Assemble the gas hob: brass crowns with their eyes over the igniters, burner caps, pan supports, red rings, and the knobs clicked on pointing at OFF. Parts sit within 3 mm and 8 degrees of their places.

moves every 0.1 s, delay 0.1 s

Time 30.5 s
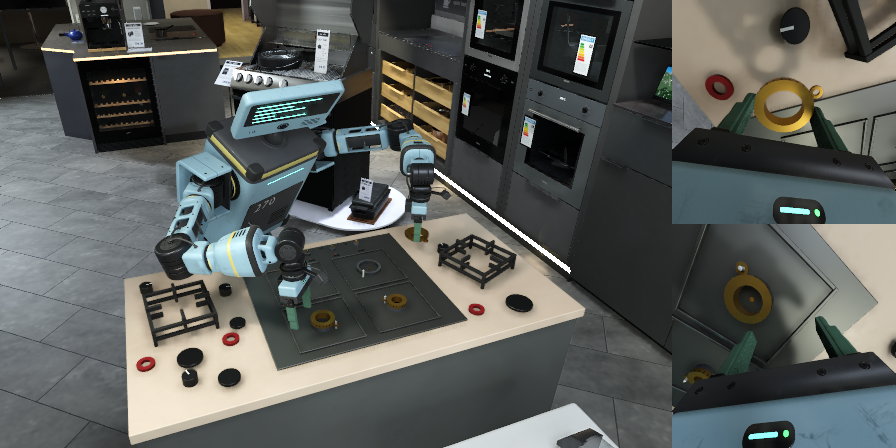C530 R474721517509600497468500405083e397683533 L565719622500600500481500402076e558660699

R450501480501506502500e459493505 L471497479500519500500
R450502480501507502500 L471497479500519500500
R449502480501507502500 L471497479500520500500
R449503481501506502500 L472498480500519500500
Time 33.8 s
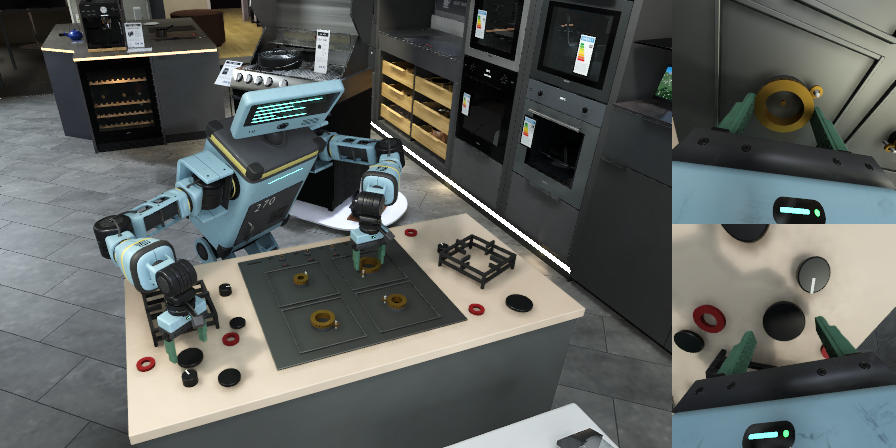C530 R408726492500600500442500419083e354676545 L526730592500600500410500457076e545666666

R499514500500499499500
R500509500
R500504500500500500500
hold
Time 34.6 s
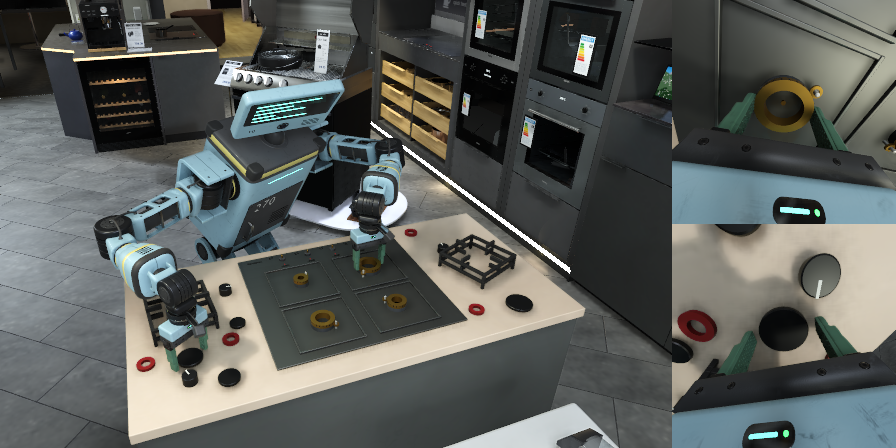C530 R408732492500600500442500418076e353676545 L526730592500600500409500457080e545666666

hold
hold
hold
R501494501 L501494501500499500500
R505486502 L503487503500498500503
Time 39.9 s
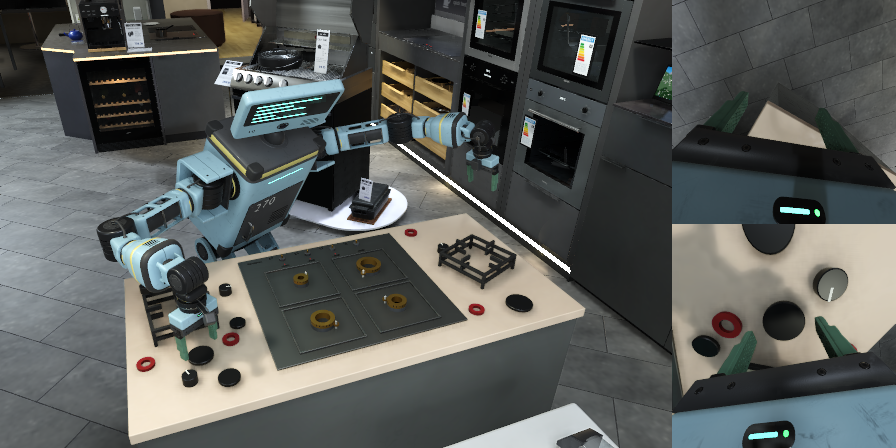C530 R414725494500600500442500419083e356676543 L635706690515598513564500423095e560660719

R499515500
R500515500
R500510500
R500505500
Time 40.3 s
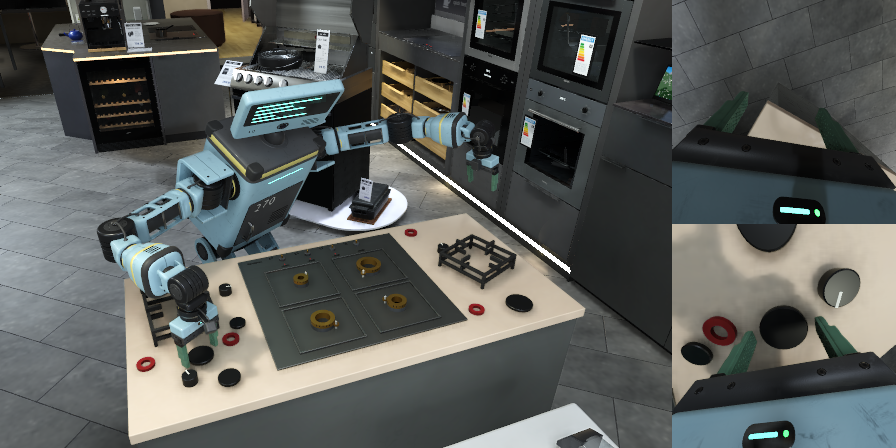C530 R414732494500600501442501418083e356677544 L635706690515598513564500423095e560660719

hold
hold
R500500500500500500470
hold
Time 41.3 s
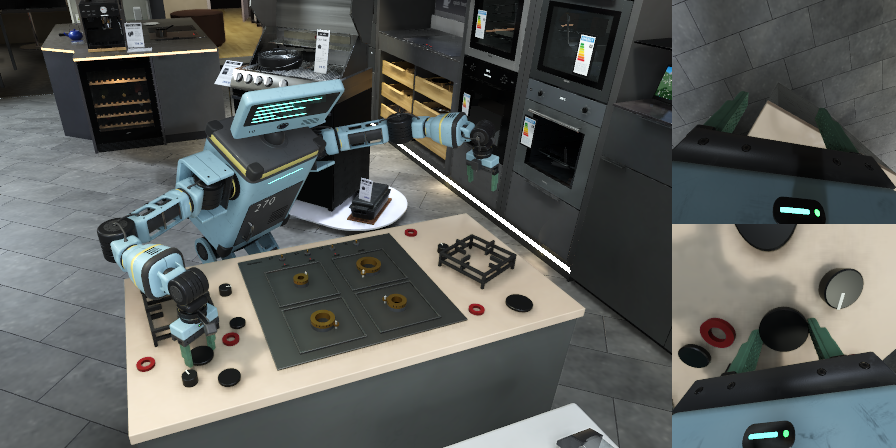C530 R414732494501600500442501418064e356677544 L635706690515598513564500423095e560660719

R514480506
R525478511
R538481515
R546488518
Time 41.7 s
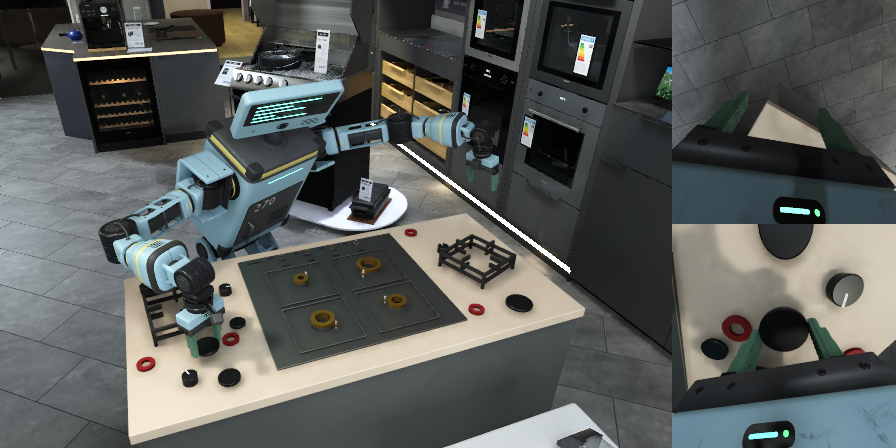C530 R420725496501600500442501418064e359677542 L635706690515598513564500423095e560660719

R549491520e530502487
R549492520
R549492521
R548493520
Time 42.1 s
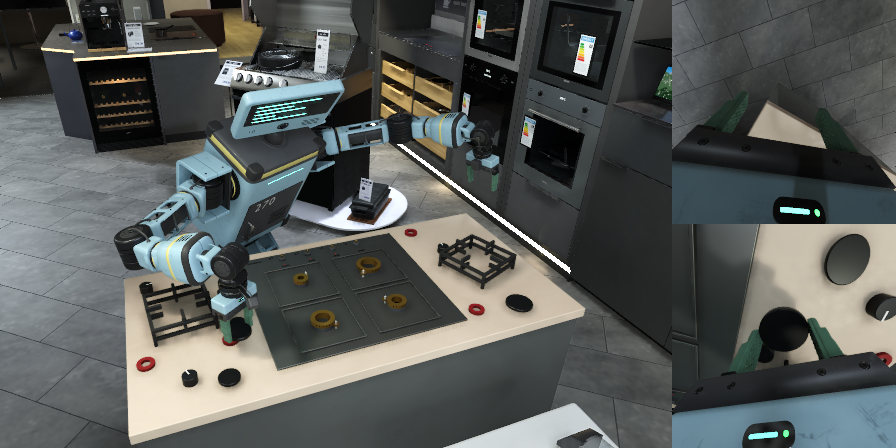C530 R440720504500600500442501418064e372679536 L635706690515598513564500423095e560660719

R549494520
R549495520
R549495520
R549495520499501500500
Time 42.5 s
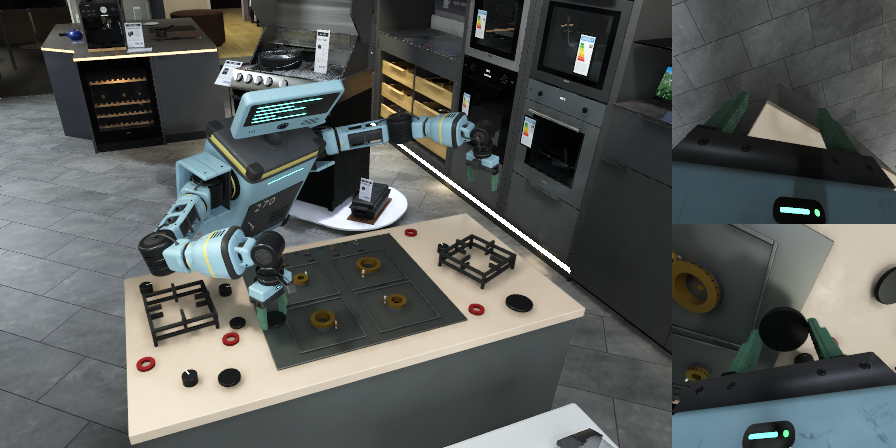C530 R462718513500600501442501418064e390681533 L635706690515598513564500423095e560660719

R548496520
R545497519
R537500515
R528504512 L500500500
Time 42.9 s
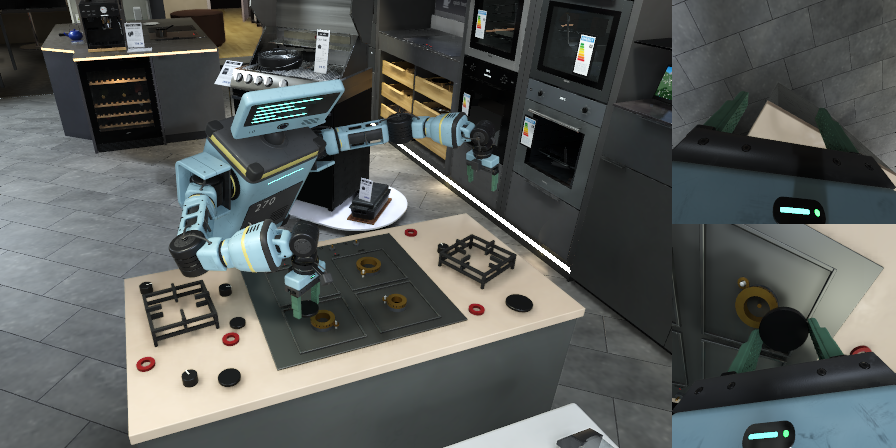C530 R482717522500600500442500419064e409681533 L635706690515598513564500423095e560660719

R516507507
R506508503
R501506500
hold
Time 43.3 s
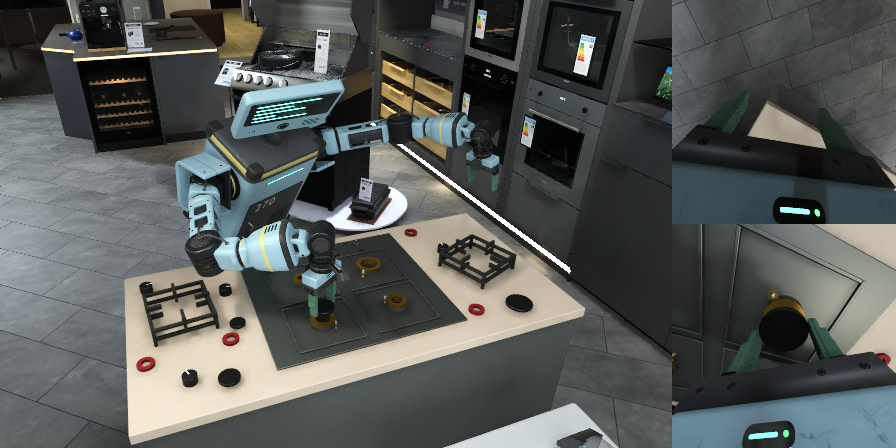C530 R490719525500600500442500419064e416682535 L635706690515598513564500423095e560660719

R500500500
hold
hold
R500505500
R499511500
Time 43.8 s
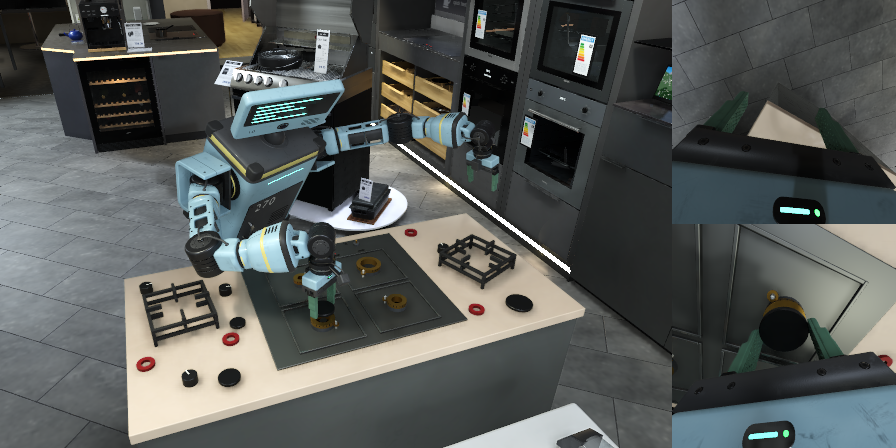C530 R491720525500600500442500419064e416682535 L635706690515598513564500423095e560660719

R499514500
R500513500
R500509500
R500505501
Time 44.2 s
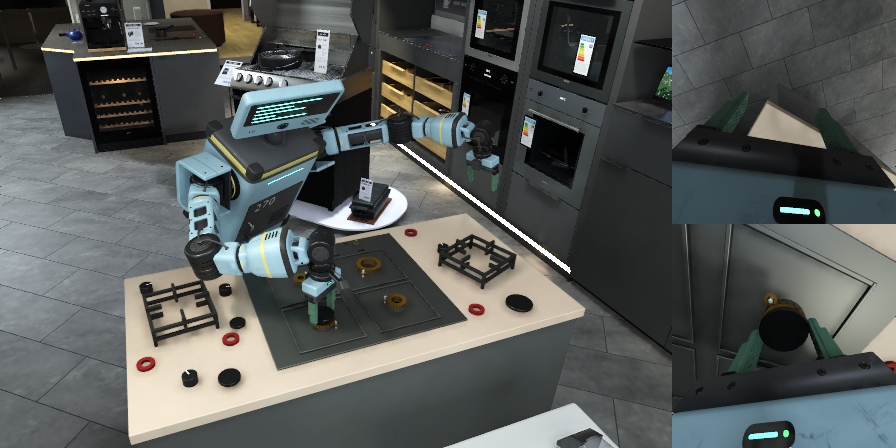C530 R490726525500600500442500419064e416685535 L635706690515598513564500423095e560660719

hold
hold
hold
R500502500500500500517
hold
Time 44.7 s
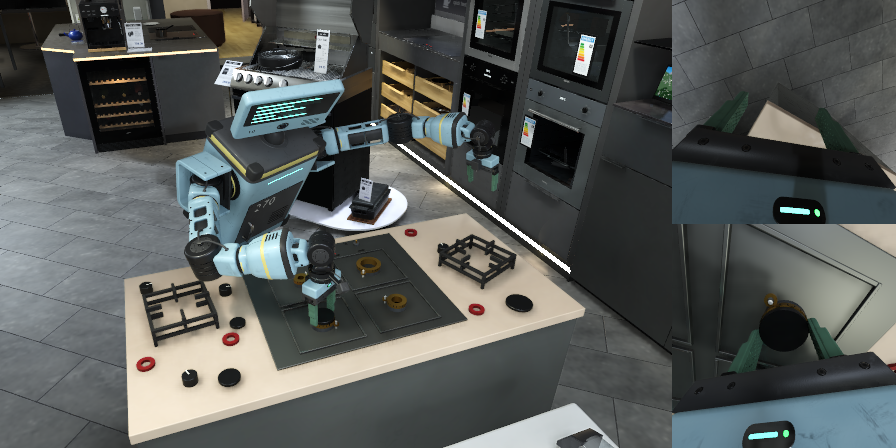C530 R490726525500600500442500419064e415685535 L635706690515598513564500423095e560660719

hold
hold
R499496499
R499491498
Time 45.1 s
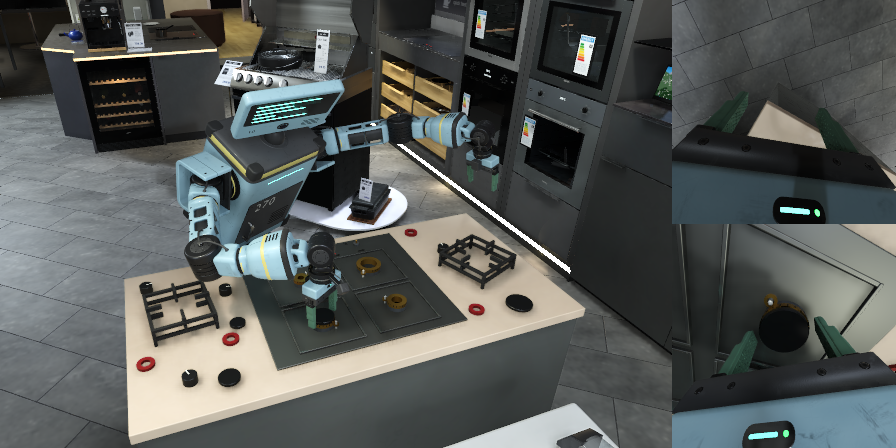C530 R490727525501600500442501419081e415686535 L635706690515598513564500423095e560660719

R493487493
R483486484499500499500e483490496
R472489474498500498500
R465495468498500497500
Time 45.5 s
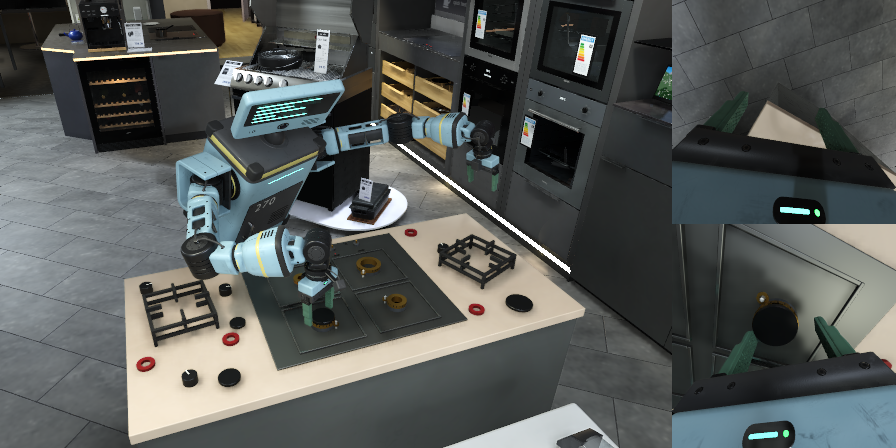C530 R487722522501600500442500419081e412683534 L635706690515598513564500423095e560660719

R462500465498500496491
R461501464497500497500
R462501463497500497500
R462501464498500497500
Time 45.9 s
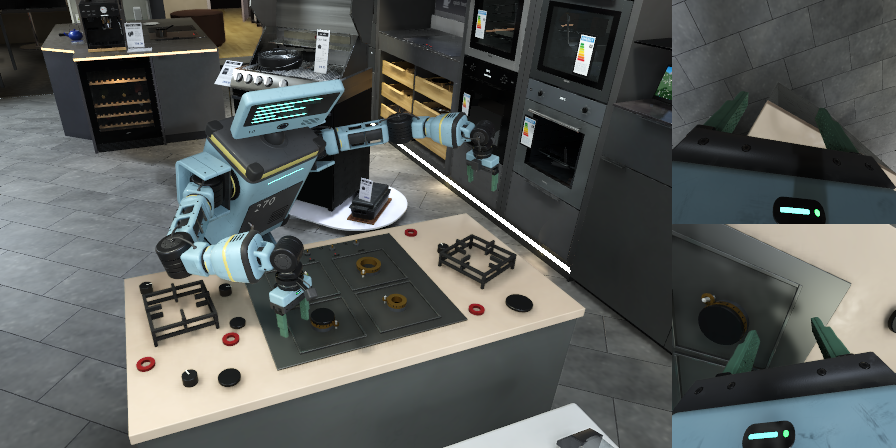C530 R473721509506600497442501419073e396682533 L635706690515598513564500423095e560660719

R461503464498500497500
R462503464497500497500
R463504465497500497500
R463505466498500497500
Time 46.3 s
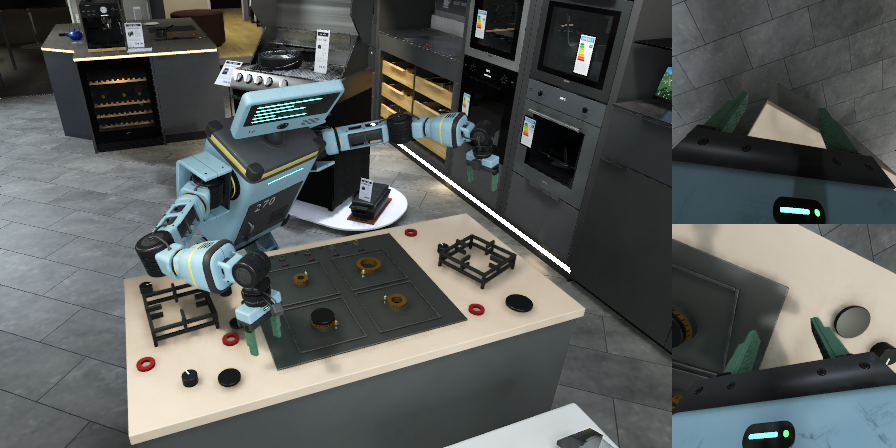C530 R454722491511599492442500419072e383681534 L635706690515598513564500423095e560660719

R467504469498500497500
R474503475498500497500
R481503483
R488502489499500499500
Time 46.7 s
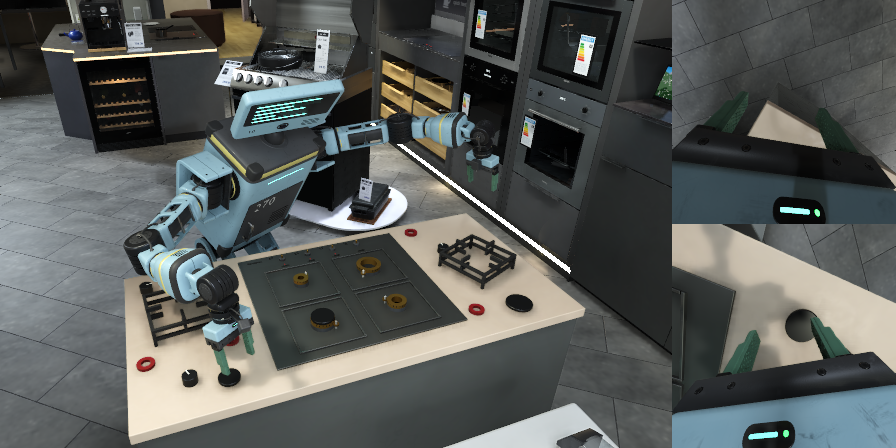C530 R440724478515598490442501419072e376681535 L635706690515598513564500423095e560660719

R494501494
R497500497
R499500498
hold
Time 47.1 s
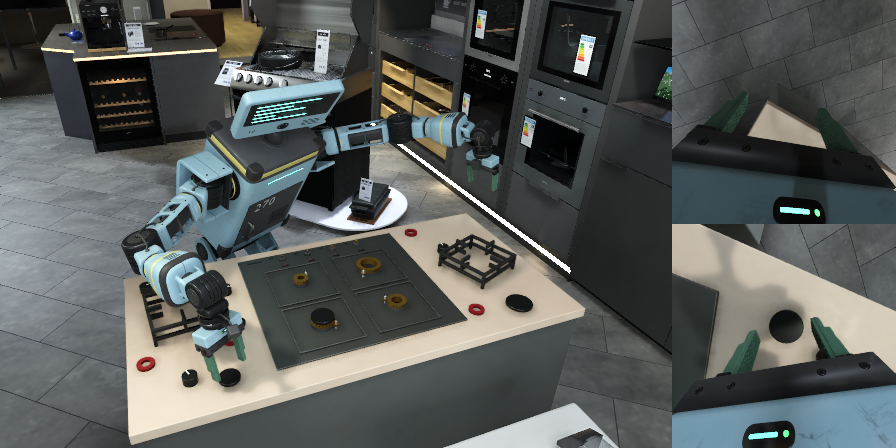C530 R437724475516598489442500419072e375681536 L635706690515598513564500423095e560660719

R500500500
hold
hold
R501507501
R501513501500499500500
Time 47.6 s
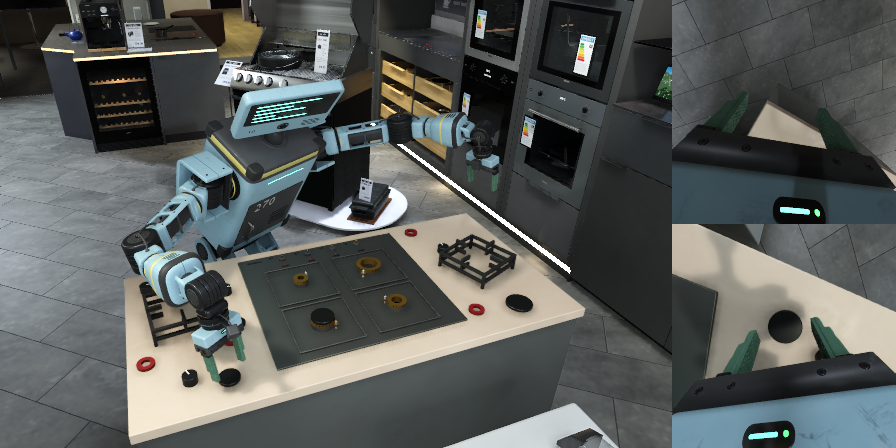C530 R437724474516598489442500419072e375681536 L635706690515598513564500423095e560660719

R501516501
R500514501
R500510501
R500505500
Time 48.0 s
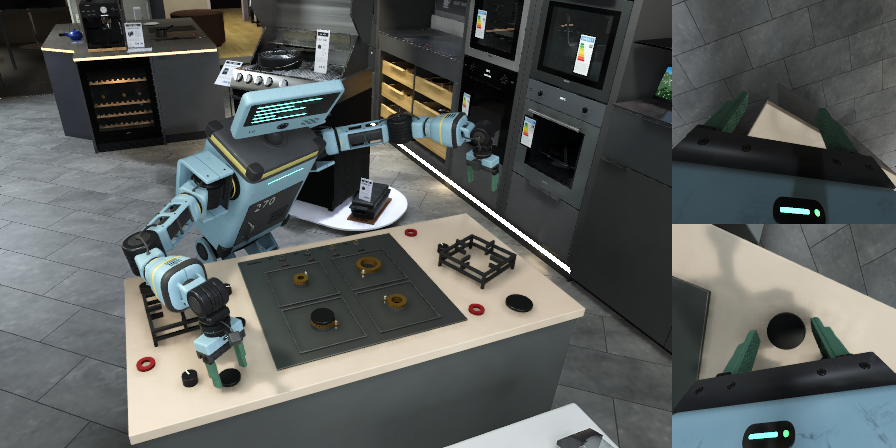C530 R437730475516598489443500418072e375683536 L635706690515598513564500423095e560660719

hold
hold
R500500500500500500470
hold
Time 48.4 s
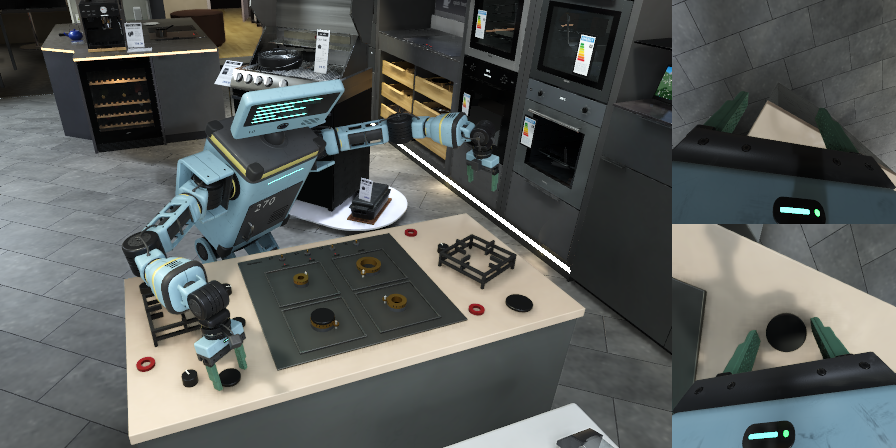C530 R437732475516598489442500418072e375683536 L635706690515598513564500423095e560660719

hold
hold
hold
hold
R501493501500500500490e499493500
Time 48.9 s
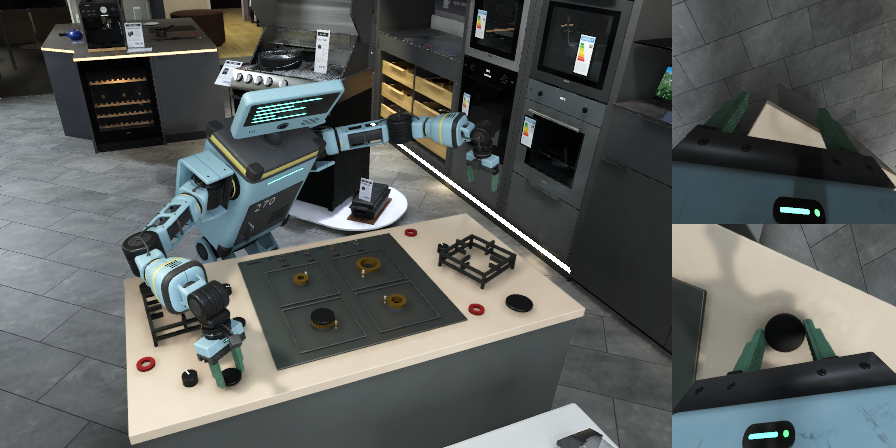C530 R437732475516598489442500418053e375683536 L635706690515598513564500423095e560660719

R504486502e502494499
R515480509500501500500e506495498
R528481518500502500500
R538483524499503500500
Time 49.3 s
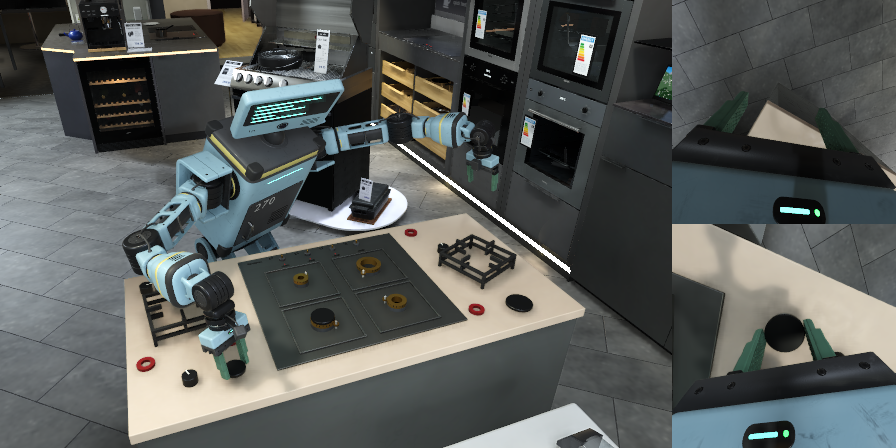C530 R441726478516598489442500419053e376681536 L635706690515598513564500423095e560660719

R545488529500503500500
R547492531500503500500
R547494531500504500500
R547494530500504500500
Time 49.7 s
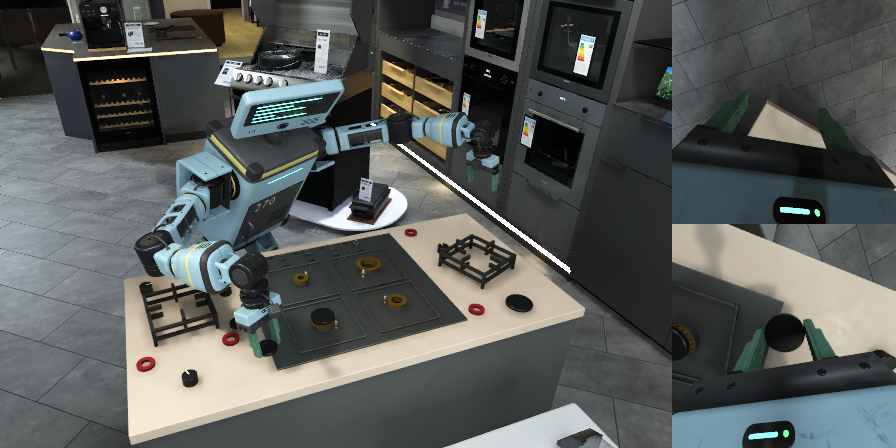C530 R460721490515598487438500422053e384681534 L635706690515598513564500423095e560660719

R548494530500503500500
R547494530500503500500
R547495531500503499500
R547495531500503500500e539497503
